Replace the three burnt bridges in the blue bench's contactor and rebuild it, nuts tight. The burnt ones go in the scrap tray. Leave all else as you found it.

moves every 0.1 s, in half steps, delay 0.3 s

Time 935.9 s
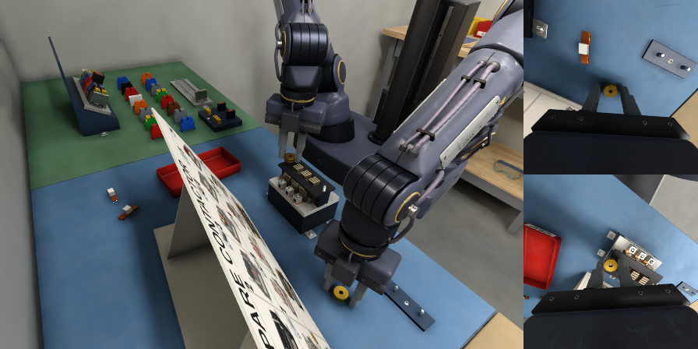C538 R521594385500600499597500474025e513509459 L540618320500600500578500438037e594516358

R501498506502386501500
R499498504500388500500
R499498504500388500500
R499498504502388501500e468526497
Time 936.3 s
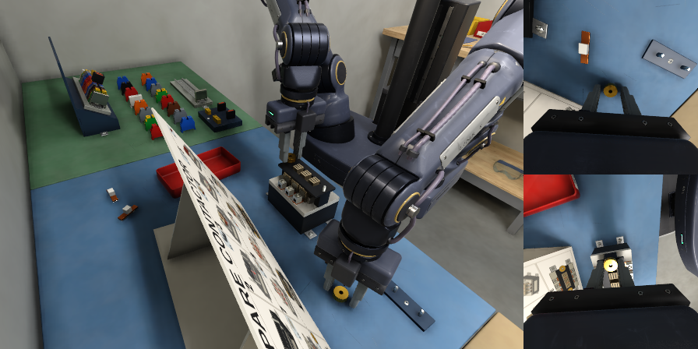C538 R522594385500600499583500556025e507512460 L540618320500600500578500438037e594516358

R499498504502388501500
R499498504500386500500
R499498504500386500500
R500498503500384500500
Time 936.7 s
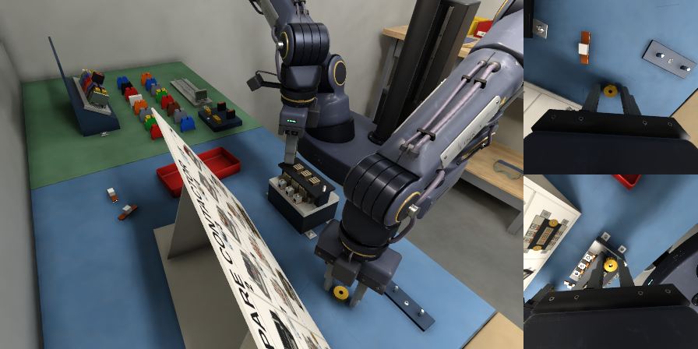C538 R522594385500600500514500599025e501517459 L540618320500600500578500438037e594516358

R500498503500388500500e470534493
R500498503500402500500
R500498503500422500510
R500498503500456500500
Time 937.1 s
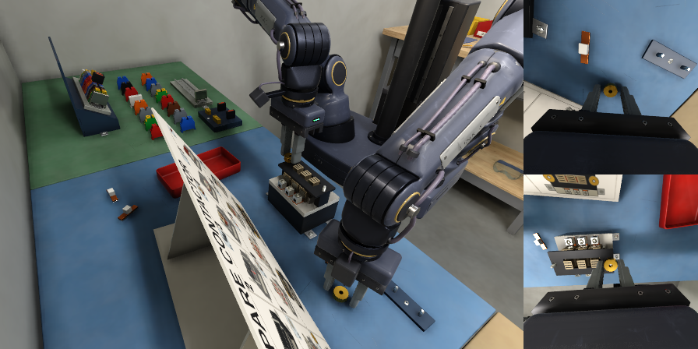C538 R522594386500600500435500576025e496522459 L540618320500600500578500438037e594516358

R500498503500492500500
R500498503500532500500
R502500501500564500500
R502500501500590500500
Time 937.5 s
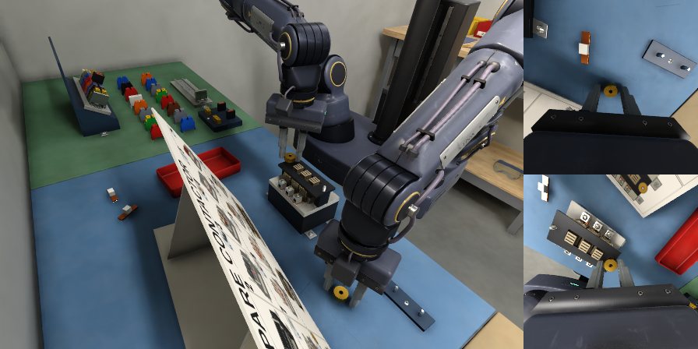C538 R522594386500600500404500529025e492527458 L540618320500600500578500438037e594516358

R502498501500610500500e522476504
R502498501500618500500
R502498501500620500500
R502498501499618502500
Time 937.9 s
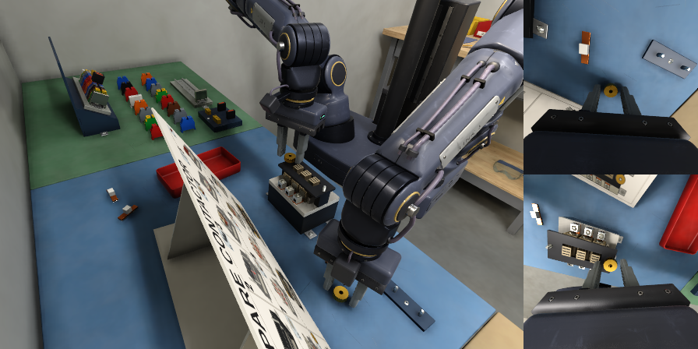C538 R521594386500600500425500566035e495523458 L540618320500600500578500438037e594516358

R500500503500618500500
R500498503500620500500e523480499
R502498501500618500500
R502498501500618500500
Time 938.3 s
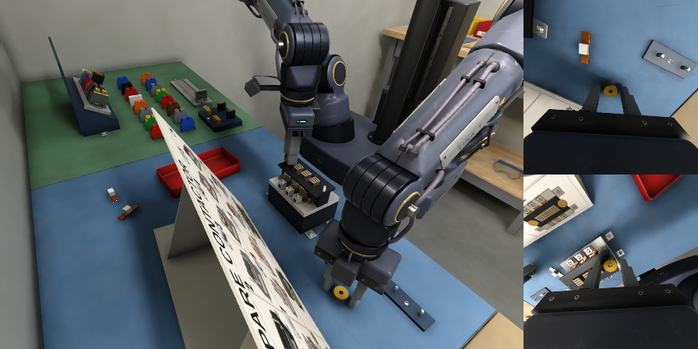C538 R522594386500600500503500600035e501517459 L540618320500600500578500438037e594516358

R502500501500618500500
R500498503500618500500
R500498503500620500500
R500498503500618500500
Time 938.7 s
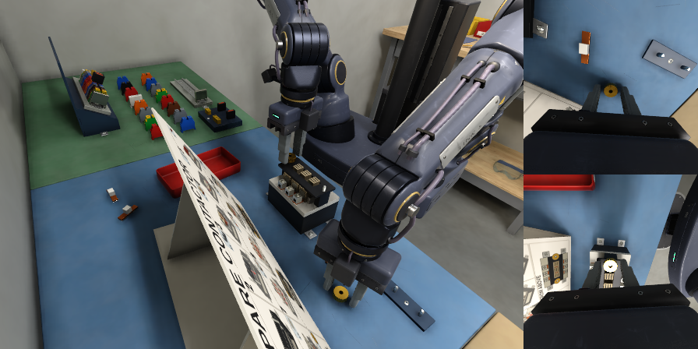C538 R522594386500600500580500560035e507513459 L540618320500600500578500438037e594516358

R502498501500620500500
R502500501500618500500e519492494
R500498500500618500500
R499498502500618500500
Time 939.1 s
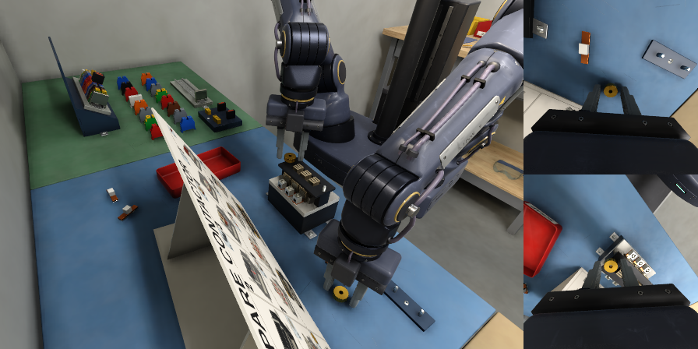C538 R521594386500600500597500475035e513508459 L540618320500600500578500438037e594516358

R500498503500620500500
R502500504500620500500
R503500502500620500500
R502498501500618500500
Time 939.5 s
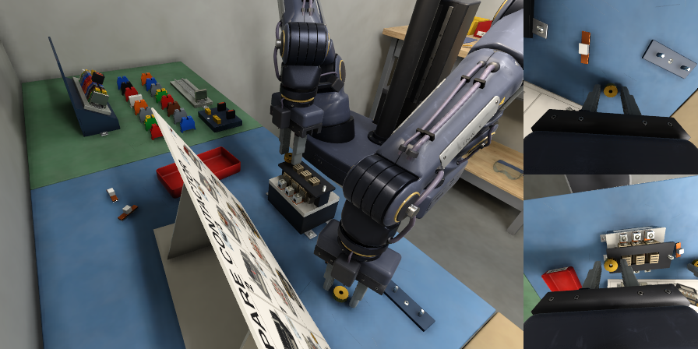C538 R521594386500600500542500409035e518506459 L540618320500600500578500438037e594516358

R499498502500616500485
R500498503500602500500
R502498501500580500500
R502500501499548502500e505500496
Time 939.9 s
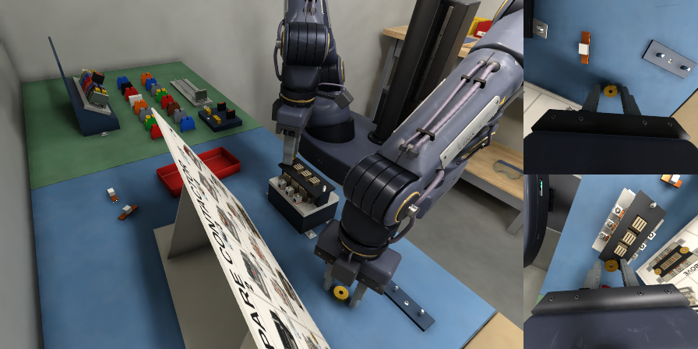C538 R522594386500600500455500410035e525504458 L540618320500600500578500438037e594516358

hold
R500500503500502500500
hold
hold
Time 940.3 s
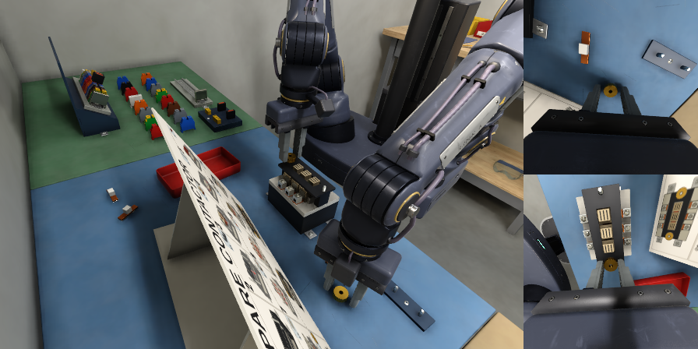C538 R521594386500600500413500451025e528503457 L540618320500600500578500438037e594516358

hold
R500500503500466500500
R500500503500432500500
R500502503500406500500
R500502503500390500500
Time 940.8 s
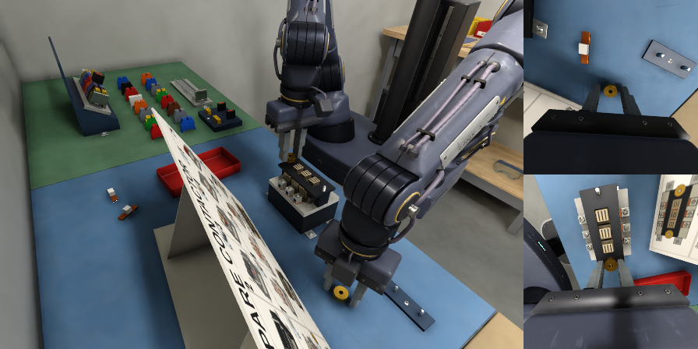C538 R521594386500600500414500449025e528503457 L540618320500600500578500438037e594516358

R500500503500382500500
R500500503500380500500
R502500504500382500500
R502500504500382500500e469514502
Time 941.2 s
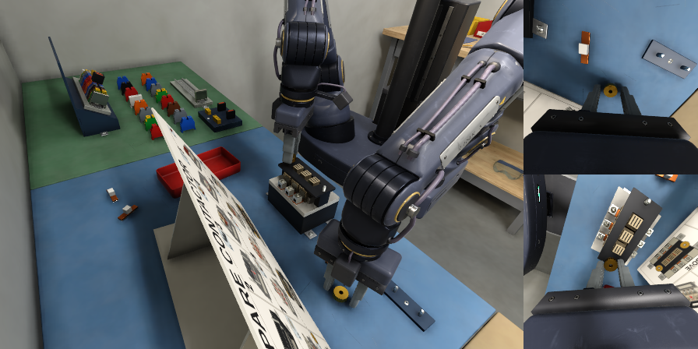C538 R521594386500600500470500405025e524504458 L540618320500600500578500438037e594516358

R502500504500380500500
R502500504500382500500
R502500504500382500500
R502500504500382500500
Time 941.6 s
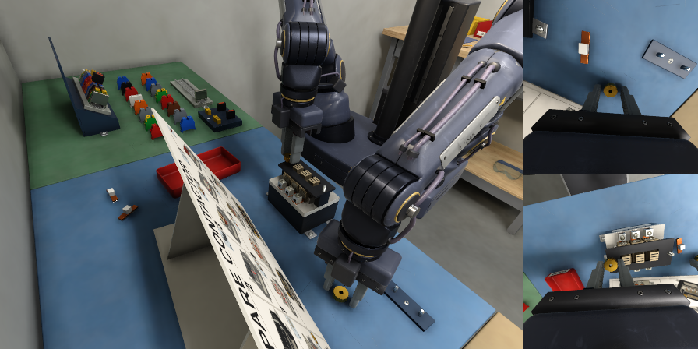C538 R521594385500600500556500417025e518506459 L540618320500600500578500438037e594516358

R502500504500382500500
R502500504502380501500e467520498
R502500504502382501500
R500500503500382500500
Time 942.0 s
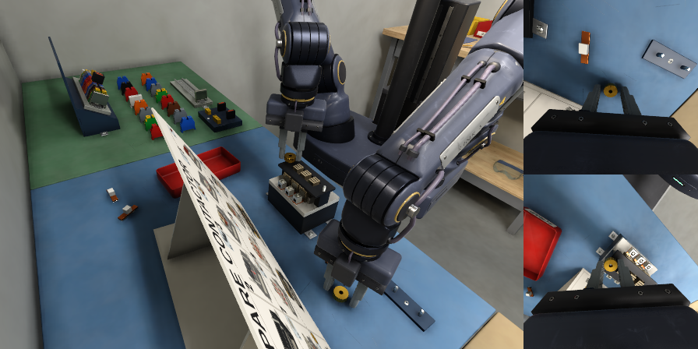C538 R521594385500600499600500491025e513509460 L540618320500600500578500438037e594516358

R500500503500380500500
R500500503500382500500
R500500503500380500500
R500500503500380500500e466530495
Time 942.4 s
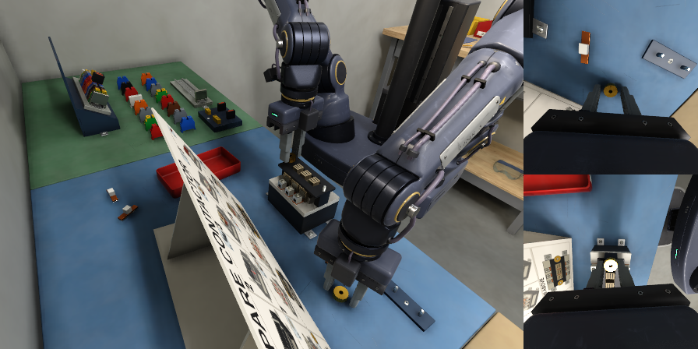C538 R522594385500600499570500572025e506513460 L540618320500600500578500438037e594516358

R500500503500384500500
R500500503500384500500
R500500503500382500500
R500500503500384500500e469534492
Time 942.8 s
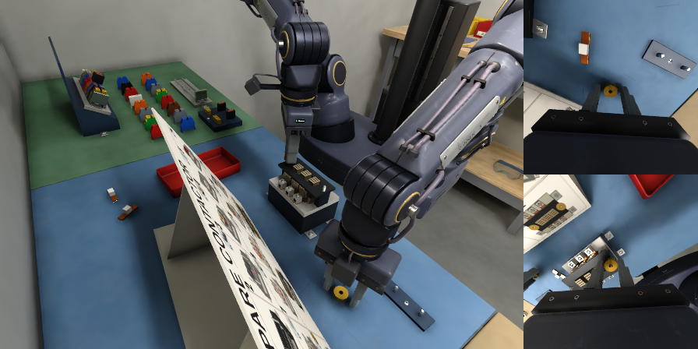C538 R522594386500600500487500599025e500518459 L540618320500600500578500438037e594516358

R500500503500396500500
R500500503500420500510
R500500503500454500509
R500500503500490500500
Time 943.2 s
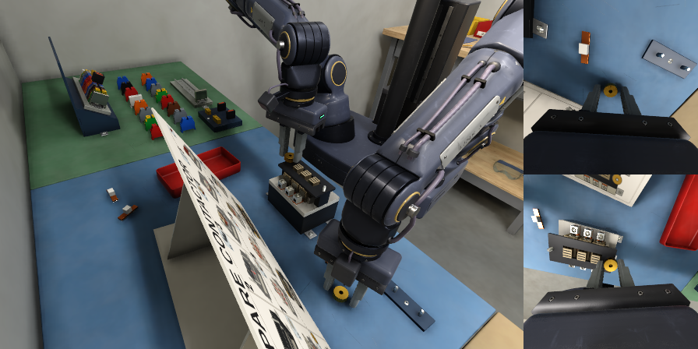C538 R522594386501600500416500554025e494524458 L540618320500600500578500438037e594516358

R500500503500530500500
R500500503500564500500
R502500501500592500500
R502498501500610500500e523476502
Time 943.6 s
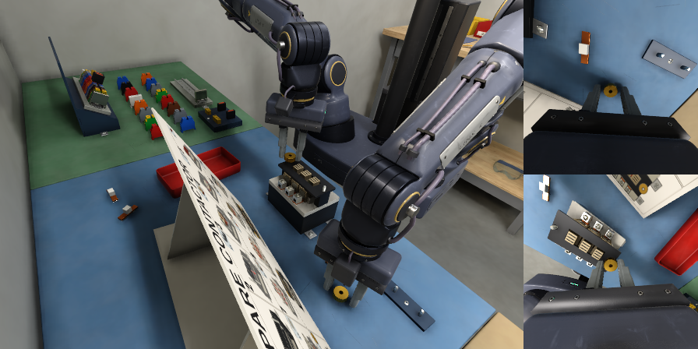C538 R521594386500600500405500533032e492527458 L540618320500600500578500438037e594515358

R502498501500616500500
R502498501500618500500
R502498501500620500500
R502498501500620500500
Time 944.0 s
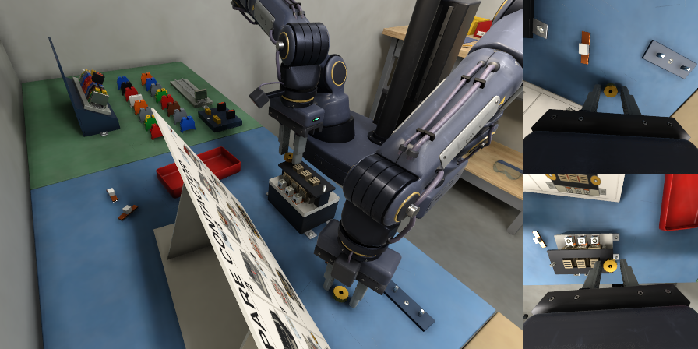C538 R521594386501600500450500586034e496522459 L540618320500600500578500438037e594516358

R500498503500620500500e524480500
R500500503502618501500
R500500503502620501500
R502498501499618502500
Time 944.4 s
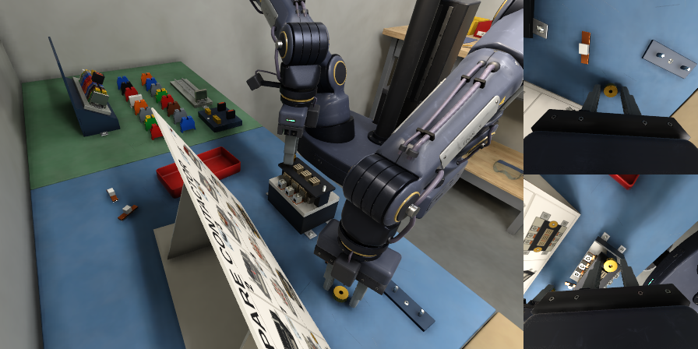C538 R522594386501600500536500593034e503516459 L540618320500600500578500438037e594516358

R502498501499618502500
R502498501500618500500
R502498501500618500500
R500498503500620500500e520490497
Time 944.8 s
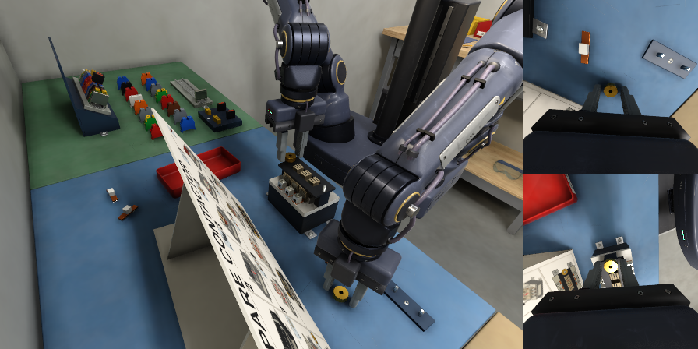C538 R521594386500600500595500530034e509511460 L540618320500600500578500438037e594516358

R500498503500618500500
R499500502500620500500
R502498501499618502500
R502498501499618502500
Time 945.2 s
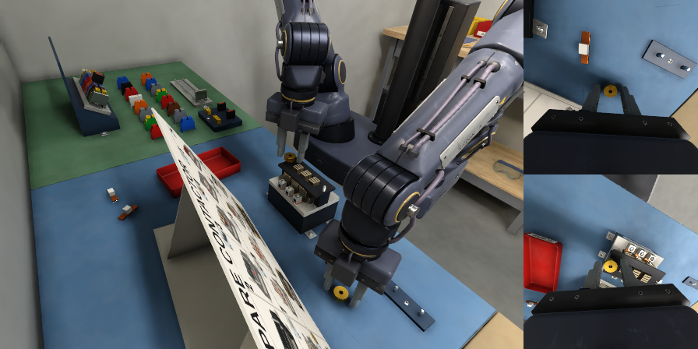C538 R521594386500600500583500444034e514508459 L540618320500600500578500438037e594516358

R500498503498618499500
R500500503498618499500
R502500501500618500500
R502498501500616500486
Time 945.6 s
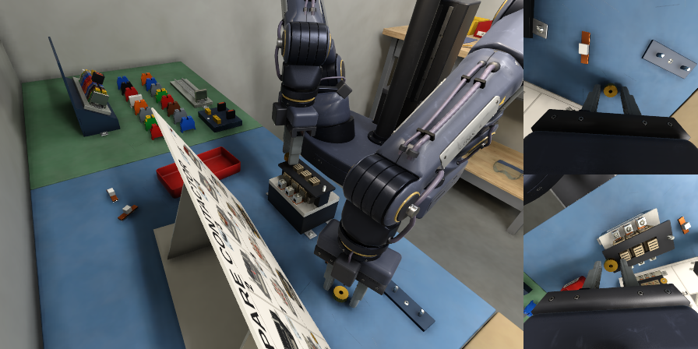C538 R521594386500600500509500400034e520505458 L540618320500600500578500438037e594516358

R500498503500604500500e516496494
R502500504500580500500
R500500503500548500500
hold
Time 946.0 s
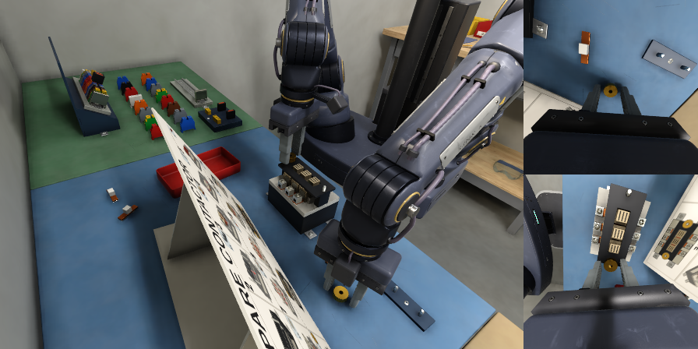C538 R521594385500600500430500429034e526503457 L540618320500600500578500438037e594516358

hold
hold
hold
hold
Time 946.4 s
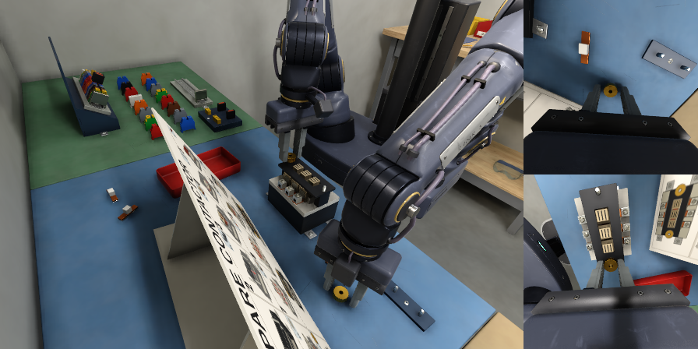C538 R521594386500600500412500452025e528503457 L540618320500600500578500438037e594516358

R502498501500468500500
R502498501500432500500
R502498501500406500500
R502498501500390500500
R503498502500382500500
R503498502500378500500
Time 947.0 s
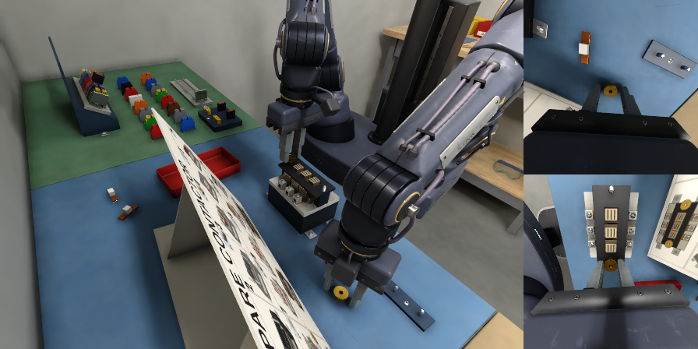C538 R521594386500600500427500432025e526503457 L540618320500600500578500438037e594516358

R503498502500382500500
R503498502500382500500e468514504
R502498504501382498500
R502498504501380498500
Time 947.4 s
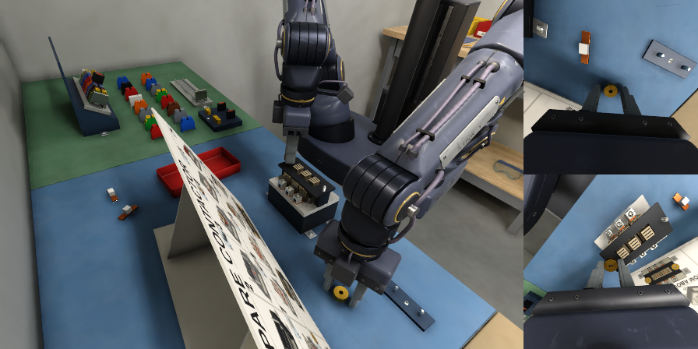C538 R521594385499600500503500400025e522505458 L540618320500600500578500438037e594516358

R502498504500382500500
R502498504500382500500
R502498504501382498500
R502498504501380498500
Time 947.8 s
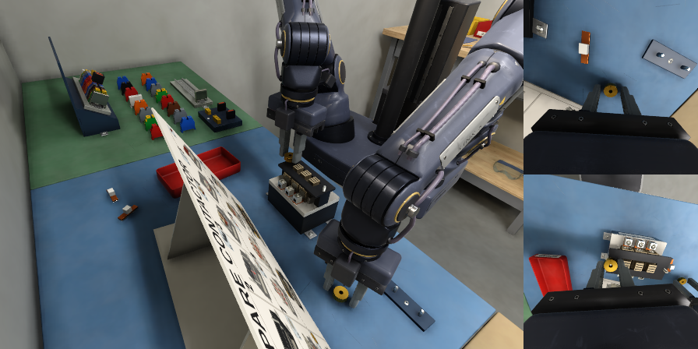C538 R521594385500600500580500440025e515508459 L540618320500600500578500438037e594516358

R502498504500382500500e467522498
R502498504500382500500
R500498503500382500500
R500498503500382500500
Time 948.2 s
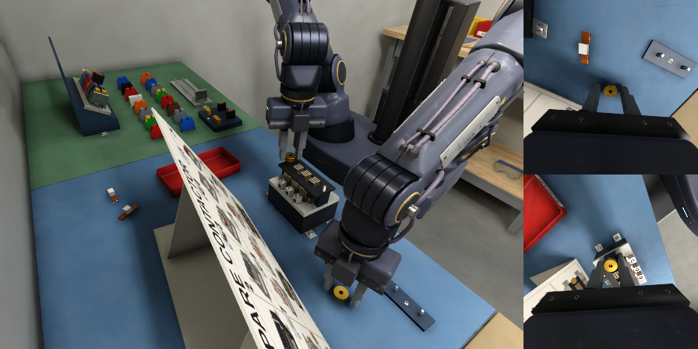C538 R522594385500600500597500525025e510511459 L540618320500600500578500438037e594516358

R500498503500380500500
R500498503500380500500
R500498503500382500500e466530495
R500498503500382500500
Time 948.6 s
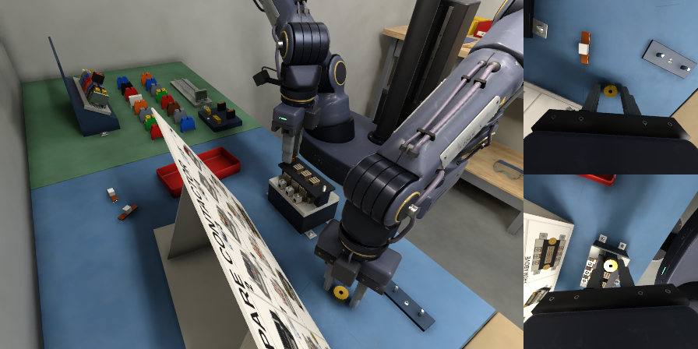C538 R522594385500600500542500591025e503515459 L540618320500600500578500438037e594516358

R500498503500380500500
R500498503500384500500
R500498503500400500500
R500498503500420500510e479526495
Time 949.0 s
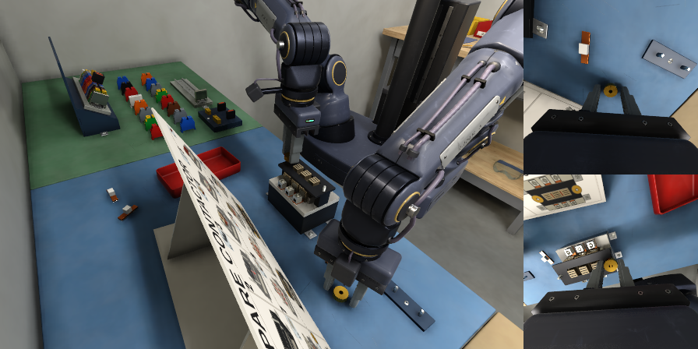C538 R522594386500600500455500589025e497521459 L540618320500600500578500438037e594515358

R500498503500454500509
R500498503500490500500
R500498503500530500500
R500498503500564500500
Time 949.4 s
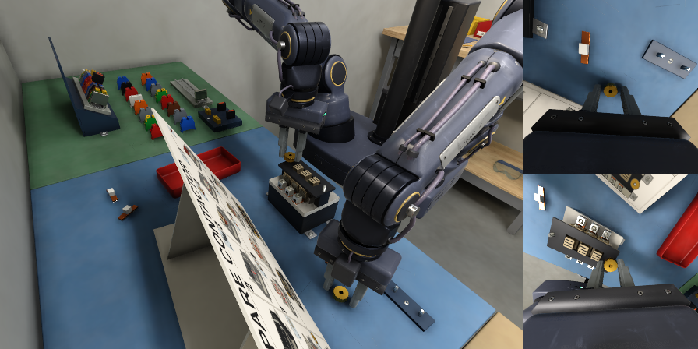C538 R522594386500600500406500535025e492526458 L540618320500600500578500438037e594516358

R502498501500590500500
R503498500500610500500
R502500501500618500500e525474503
R502498501499618502500
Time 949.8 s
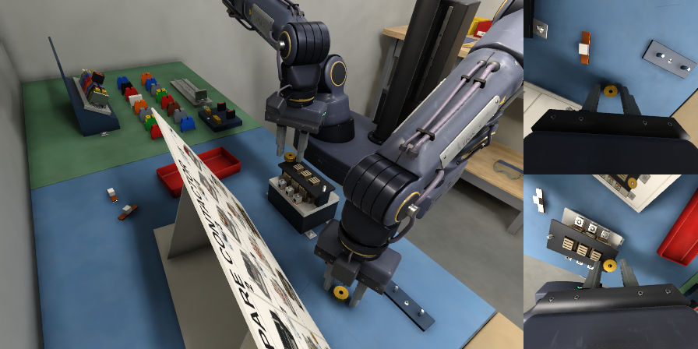C538 R521594386500600501414500550034e493525458 L540618320500600500578500438037e594516358

R502498501499620502500
R500498503500616500500
R500500503500618500500e523482502
R502500501500618500500
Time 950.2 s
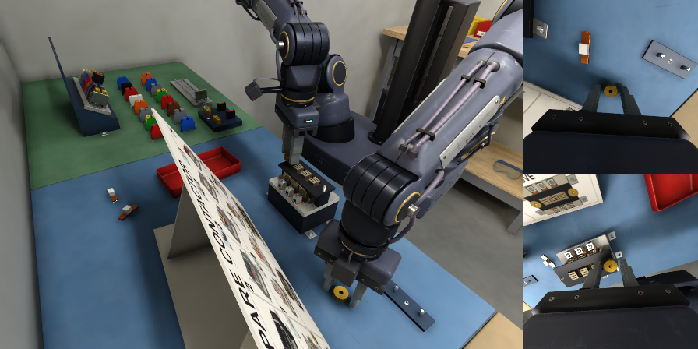C538 R521594386500600500482500598034e499519459 L540618320500600500578500438037e594516358

R502498501500618500500
R502498501500620500500
R500498503500618500500
R500498503500620500500
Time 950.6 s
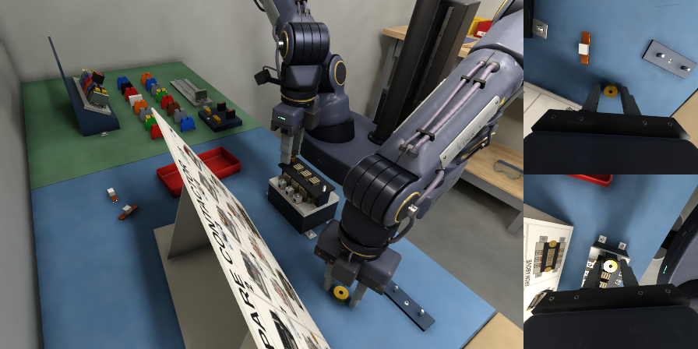C538 R521594386500600500564500577034e505514459 L540618320500600500578500438037e594516358

R500498503500618500500
R502498501500618500500e520488497
R502500501500616500500
R500500503500618500500
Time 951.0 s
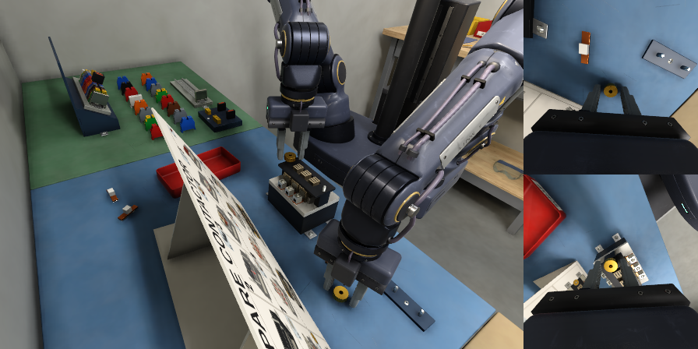C538 R521594386500600500600500497034e512510459 L540618320500600500578500438037e594516358

R500498503499618502500
R502498501499618502500
R502498501500616500500
R500498503500618500500
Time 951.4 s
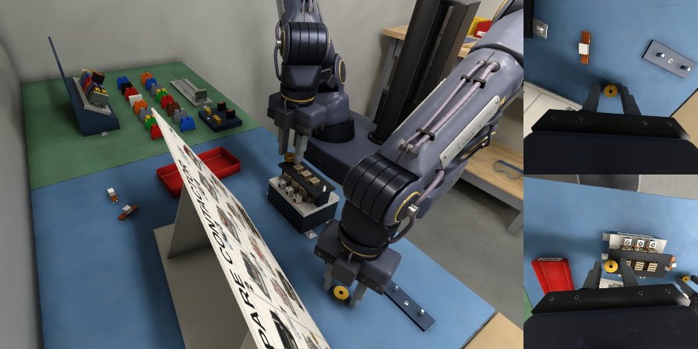C538 R521594386500600500561500421034e517507459 L540618320500600500578500438037e594516358

R500498503500618500500
R502500501500614500486e518496496
R502500501500604500500
R500498503500580500500
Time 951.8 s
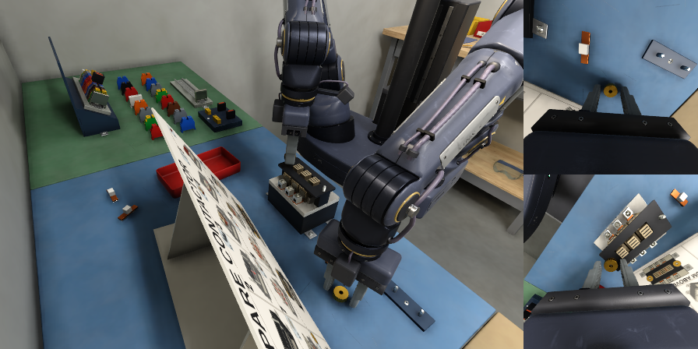C538 R521593386500600500476500403034e523504458 L540618320500600500578500438037e594516358

R500498503500546500500
R500498503499516502500
hold
hold
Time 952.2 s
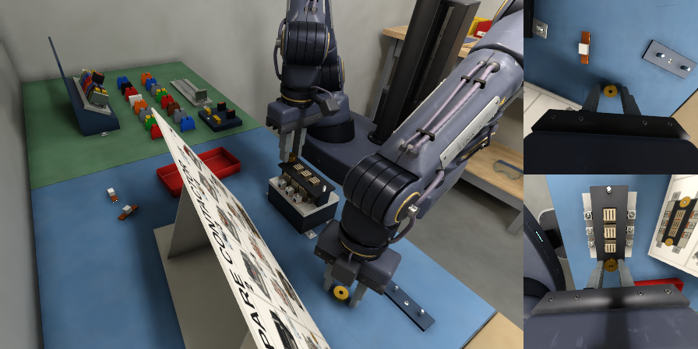C538 R521594386500600501416500446024e527503457 L540618320500600500578500438037e594516358

R502498501
hold
hold
R502498501500466500500
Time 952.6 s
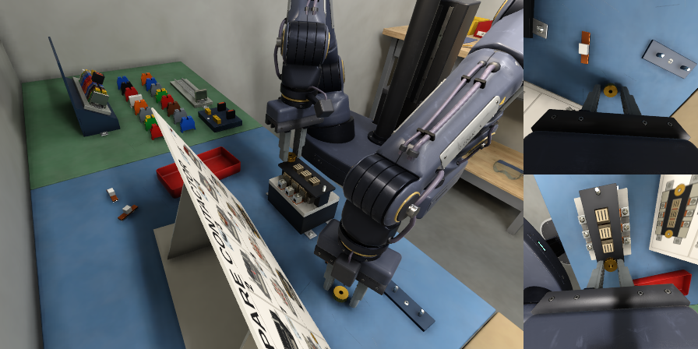C538 R521594386500600500412500452023e528503457 L540618320500600500578500438037e594516358

R502498501500430500500
R502498501500406500500
R502498501500390500500
R502498501500384500500
R503498502501382498500
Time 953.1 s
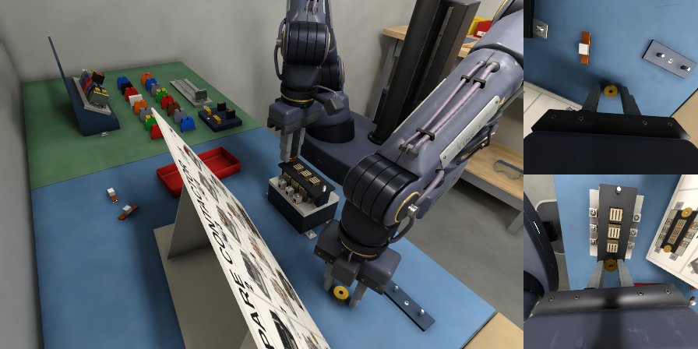C538 R521594386500600500434500425023e527503457 L540618320500600500578500438037e594516358

R503498502501380498500
R503498502500384500500e468512504
R502498504500382500500
R502498504501382498500
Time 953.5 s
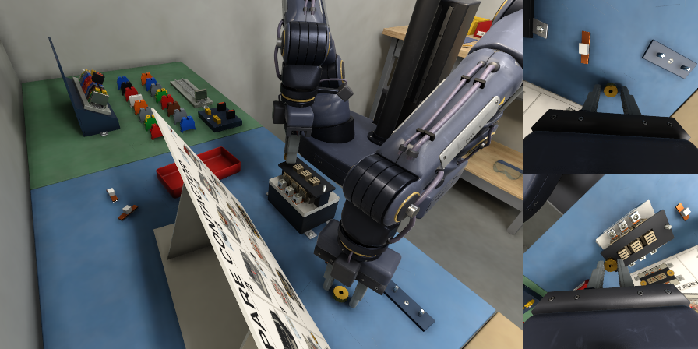C538 R521594385500600500515500401023e522505458 L540618320500600500578500438037e594516358

R502498504501384498500
R502498504501382498500
R502498504500382500500
R502498504500382500500
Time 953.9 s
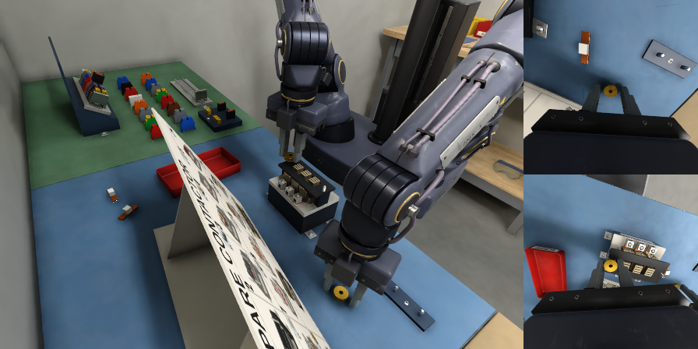C538 R521594385500600500586500449023e515507459 L540618320500600500578500438037e594516358

R502498504500380500500e467522498
R500498503502382501500
R500498503502380501500
R500498503500380500500
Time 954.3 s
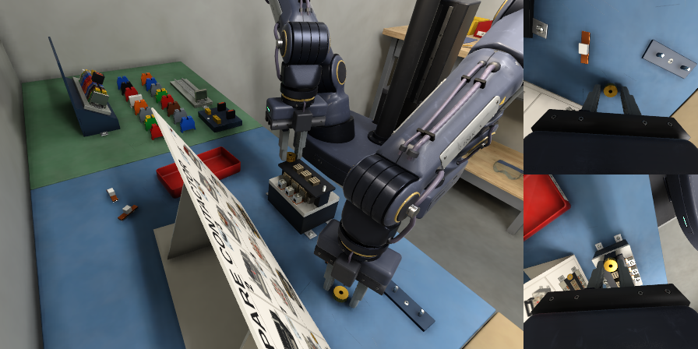C538 R522594385500600499594500535023e510510460 L540618320500600500578500438037e594516358

R500498503500384500500
R500498503500384500500e468528497
R500498503500380500500
R500498503500382500500
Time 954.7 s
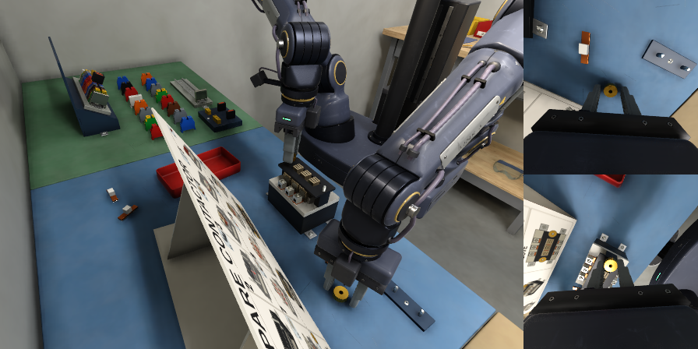C538 R522594385500600500531500595023e503515459 L540618320500600500578500438037e594515358

R500498503500382500500
R500498503500384500500
R500498503500400500500e473532493
R500498503500420500511
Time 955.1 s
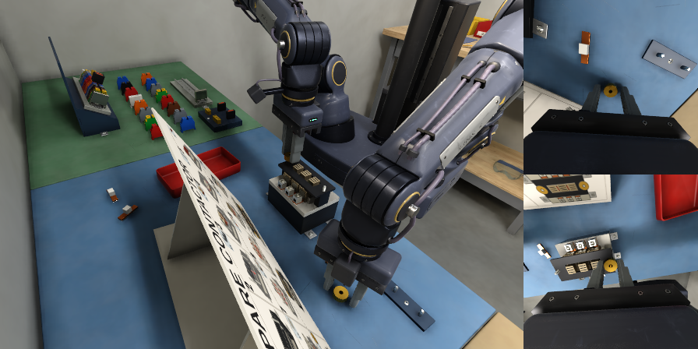C538 R522593386500600500445500584023e497521459 L540618320500600500578500438037e594516358

R500498503500452500500
R502498501500490500500
R502498501500532500500
R502498501500564500500
